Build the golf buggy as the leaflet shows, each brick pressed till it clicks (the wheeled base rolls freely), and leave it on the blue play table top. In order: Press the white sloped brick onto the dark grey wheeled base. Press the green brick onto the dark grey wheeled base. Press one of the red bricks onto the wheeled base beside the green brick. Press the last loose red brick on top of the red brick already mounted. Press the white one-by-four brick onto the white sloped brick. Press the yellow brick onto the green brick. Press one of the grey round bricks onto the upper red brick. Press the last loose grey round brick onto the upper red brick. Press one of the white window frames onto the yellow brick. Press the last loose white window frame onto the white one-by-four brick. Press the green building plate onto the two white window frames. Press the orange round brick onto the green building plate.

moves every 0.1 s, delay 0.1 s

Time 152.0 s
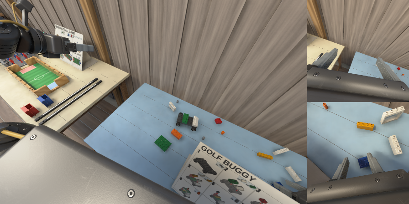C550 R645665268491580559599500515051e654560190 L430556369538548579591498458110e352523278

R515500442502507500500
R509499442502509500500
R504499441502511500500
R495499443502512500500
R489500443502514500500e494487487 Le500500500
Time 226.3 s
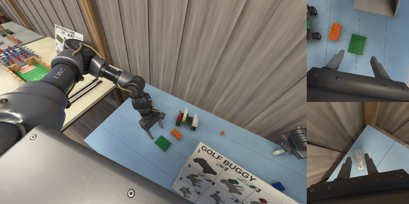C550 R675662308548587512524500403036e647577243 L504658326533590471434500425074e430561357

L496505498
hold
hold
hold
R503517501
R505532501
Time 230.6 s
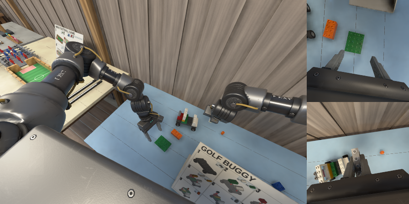C550 R582645347524587544588500453015e615560290 L502660325532590471433500426074e429563356

R465502514500491501500
R473503511500493501500
R482502507
R489501504501498500500
hold
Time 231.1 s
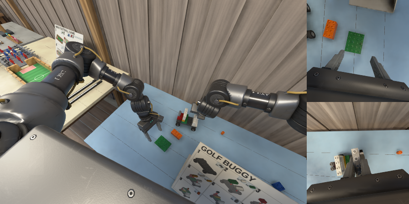C550 R564646354517587546594500466015e604562296 L502660325532590471433500426074e429563356

hold
R500500500
Re500497501
hold
hold
hold
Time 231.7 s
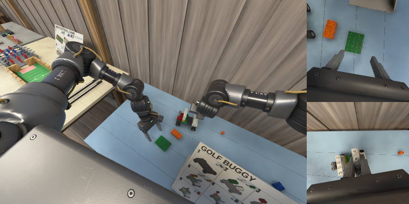C550 R564646354517587547594500467015e603561297 L502660325532590471433500426074e429563356

R500516500
R500530500500499500500
R500529499
R500517500
R500508499
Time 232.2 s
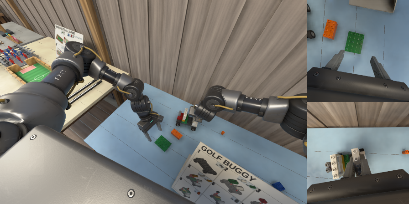C550 R564653354516587547595500467015e602567296 L502660325532590471433500426074e429563357

R500503500
R500502500
R500504500
hold
hold
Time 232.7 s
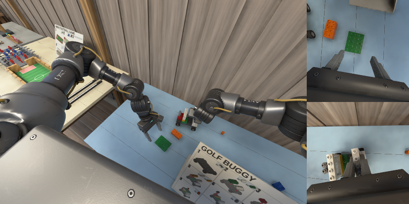C550 R564657354516587547595500468015e602569296 L502660325532590471433500426074e429563357

hold
R500505500
R500508500
R501509500
R501507500
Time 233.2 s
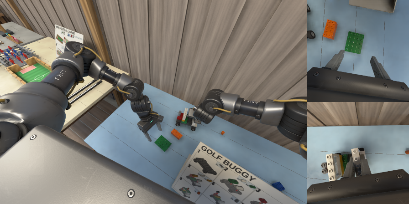C550 R564658354516586548595500468015e602570296 L502660325532590471433500426074e430563357

R501505500
R501502500
R501501500
hold
L500499500
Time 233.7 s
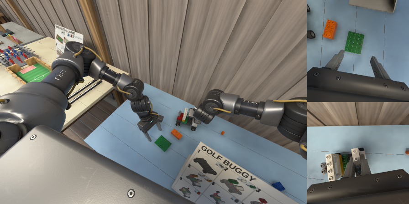C550 R564658354516586548595500468015e602570296 L502660325532590471433500426074e429563357

hold
hold
hold
R500501500500500500514
R500501500500500500511
hold
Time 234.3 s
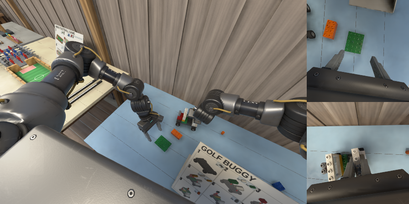C550 R564658354516586548595500468016e602570296 L502660325532590471433500426074e429563357

hold
hold
hold
R500478500 L514508493500500500510
R503458499 L527516488e530513501
R518460493 L530521486
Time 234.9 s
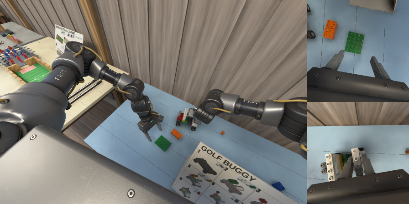C550 R564656354516587547595500468026e603568296 L504661324532590471433500426079e431564357

R535480484e531480485 L522520490
R545495479e539489477 L513517494
R546501479e542496472 L507511497
R545506479 L502505499
R545510480499501500500
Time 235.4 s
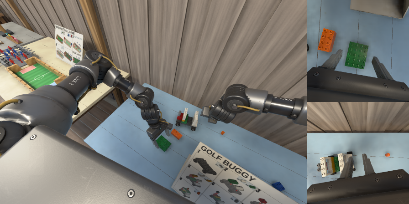C550 R579646347516586548595500468026e618560288 L514670320532590470432500426084e443572356

R545513480
R543515480 L500500500
R537516483
R529515487
R518512492
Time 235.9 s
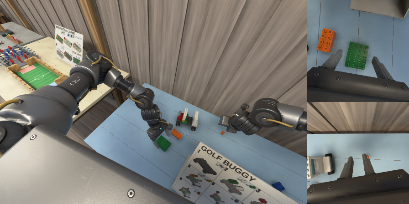C550 R600652338517587547594500467026e634563272 L514670320532590471433500426084e443572356

R510508495
R505504497
hold
hold
hold
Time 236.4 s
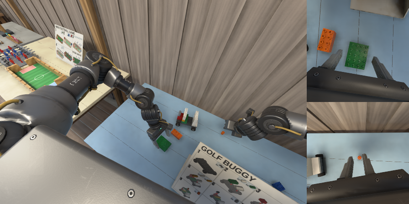C550 R606656335517587547594500467026e637565267 L514670320532590470433500426084e443572356

L502508498
L504515496
L503517496
L501512499
hold
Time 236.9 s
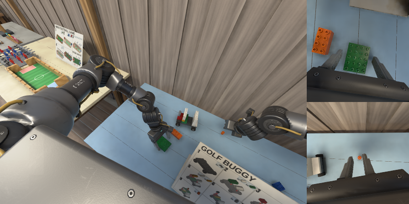C550 R606656335517587547594500467026e637565267 L515675318532590470432500426084e444575355

L500502500
hold
hold
L500500500500501500460
L500500500500501500460
L500500500500500500460
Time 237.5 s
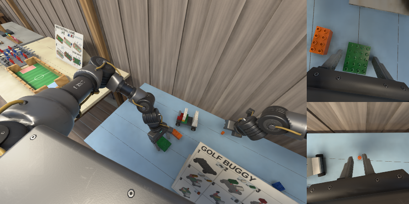C550 R606656335517587547594500467026e637565267 L515676319532590470432500427084e445577354

L500500500500500500460
L500500500500500500460
L500500500500500500490
L500500500500500500490
L500500500500500500490
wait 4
L500488500
L501475501500499500500
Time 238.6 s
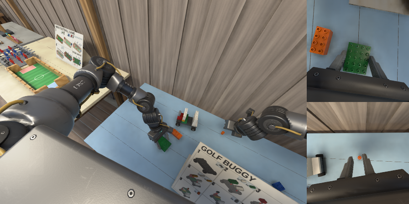C550 R606656335517587547594500467026e637565267 L515676319532590470432500427063e445576355

R500500500 L508462506500495500500
L515458512500492500500
L523457519500490500500
L528462523500489500500
L533467527500489500500e519476502
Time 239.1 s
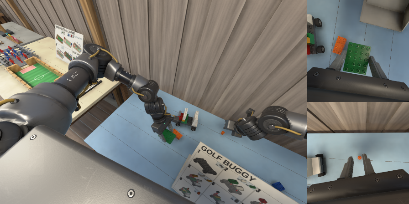C550 R606656335517587547594500467026e637565267 L520659323535590474439500421063e444565357

L536472529500489500500e523477501
L538478531500489500500e524485499
L539483531500489500500e526492498
Re501498501 L535489529500490500500e526495496
L531494526500491500500
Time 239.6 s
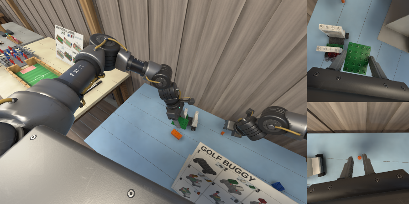C550 R606656335517587547594500467026e637565267 L539646339539590481457499410063e455556357

L526498522501492499500
L519502516501494499500
L512503511501496500500
L507502507
L504502503500499500500
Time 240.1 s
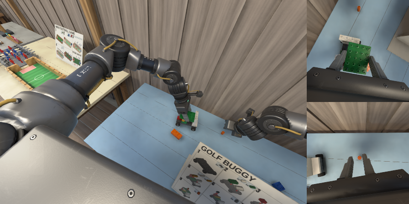C550 R606656335517587547594500467026e637565268 L549645348541590485466500406063e464557356

L501501500
hold
hold
hold
L508500507
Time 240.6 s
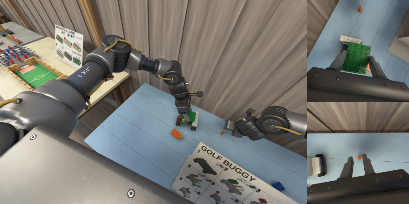C550 R606656335517587547594500467026e637565268 L550646348541590486467500405063e465557355

L516501513
R500500500 L518501514
L514501511
L508501507
L502501503
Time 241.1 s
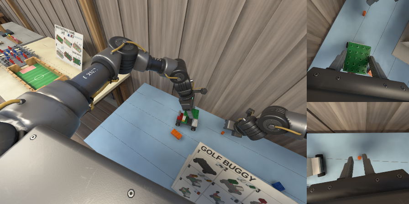C550 R606656335517587547594500467026e637565268 L556646353541590485467500406063e471558354

L500502500
L499503500
L500503500
L500503500
L500503500
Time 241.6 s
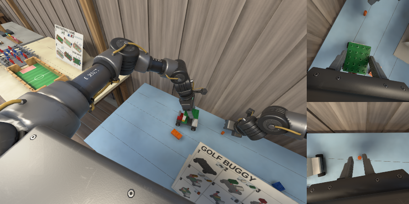C550 R606656335517587547594500467026e637565268 L557648354541590486467500405063e472558353

L500503500
L500502500
hold
hold
hold
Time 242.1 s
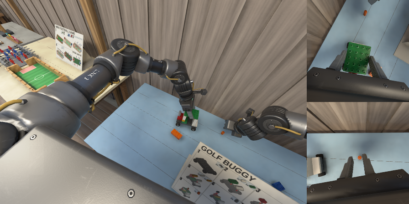C550 R606656336517587547594500467026e637565268 L557648354541590486467500406063e472559353

hold
L499507500
L499512500
L499514500
hold
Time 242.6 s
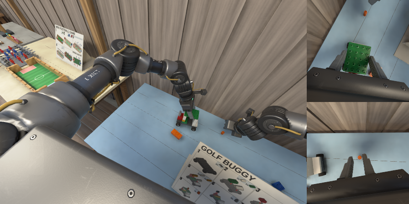C550 R606655336517587547594500467026e638565268 L557649354542590486467500405063e473560354

R501501502500500500500 L498508500
L498502500
R500501501
L499501500
hold
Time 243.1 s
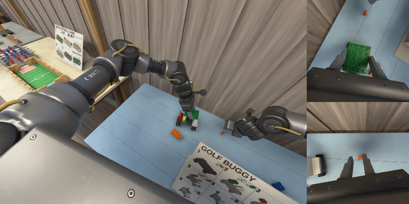C550 R606656335517587547594500467026e637565268 L557649354542590486467500406063e472560353

hold
hold
hold
L500501500500500501514
L500501500500500501511
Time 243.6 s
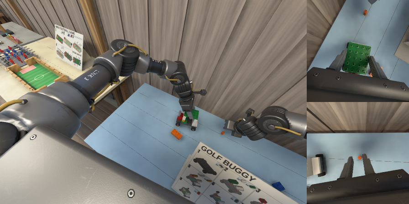C550 R606656335517587547594500467026e637565268 L557649354542590486467500406063e472560353

hold
hold
hold
hold
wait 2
R500514500500500500510 L500492500
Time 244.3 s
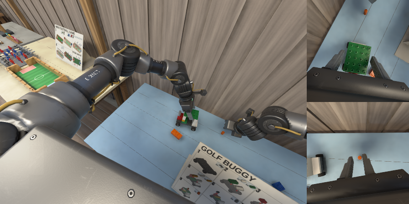C550 R606656335517587547594500467026e637565268 L557649354541590486467500406074e473560353

R500527500 L497484501
R500528499 L485476507
R500518500 L470474513
R500508500 L458478518
L454485519
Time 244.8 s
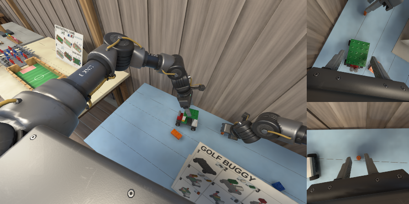C550 R605664336517587547594500467036e635571268 L553643356541590486467500405074e465554355

L452492521
L454497520
L460502518
L467505514
L478506509
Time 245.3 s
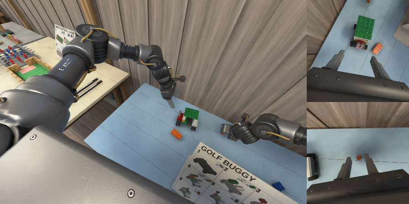C550 R606666336517587547594500467036e636572267 L529637366541590486467500405074e445550358

L487505505
L494503503
hold
hold
hold
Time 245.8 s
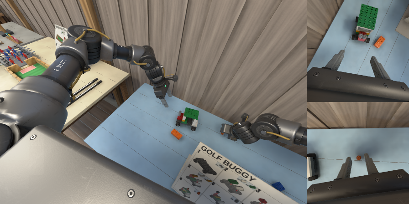C550 R606666336517587547594500467036e636572267 L522639369541590486467500406074e440551358

R500511502
R501522505
R501525504
R501518502
R500509499
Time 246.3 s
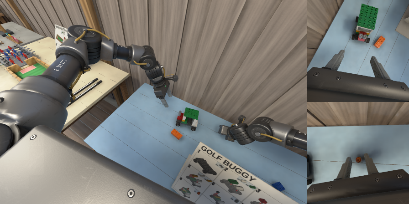C550 R606673337517587547594500467036e634576268 L522639369541590486467500406074e440551358

Re499499502
hold
hold
hold
R500500500500500500464
R500500500
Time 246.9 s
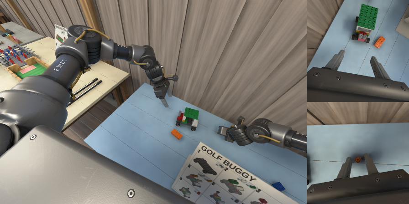C550 R606674337517587547594500467036e633576269 L522639369541590486467500406074e440550358

hold
hold
hold
hold
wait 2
R500488500
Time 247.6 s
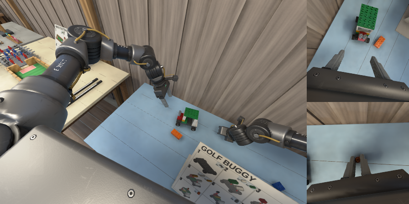C550 R606674337517587547594500467014e633576269 L522639369541590486467500406074e440550358

R498474501500499500500
R488460504500495500500
R476454508500490500500
R465454512500486500500
R457459514500485500500e488473521
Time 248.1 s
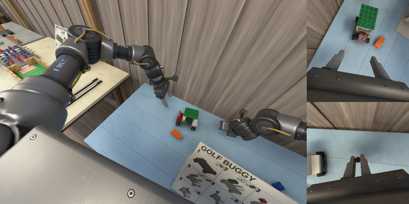C550 R600658339512586549597500475014e635569270 L522639369541590486467500406074e440550359

R451465516499485500500
R448471517499485500500
R446477518500486500500
R444482518500486500500
R449489517500487500500
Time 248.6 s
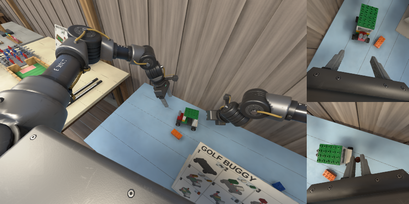C550 R578644346501587550600500498014e626558281 L522639369541590486467500406074e440550358

R455495514500488500500
R464499511500491500500e478498517
R472501509500493501500
R482502506500495501500
R489503503
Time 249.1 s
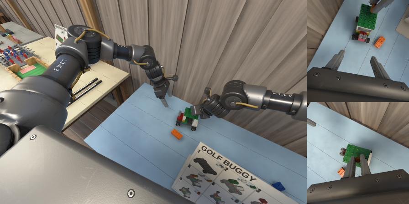C550 R556642353491587549599500517014e613557291 L522639369541590486467500406074e440550358

hold
hold
hold
R500503500
R500506500
R500506500
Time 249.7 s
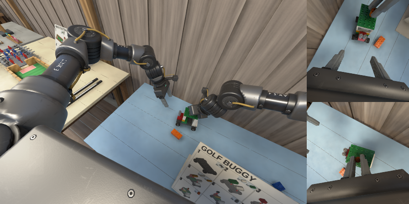C550 R554643353491587549598500518014e612558292 L522639369541590486467500406074e440550358

hold
R500503500
R500503500
R500503500
hold
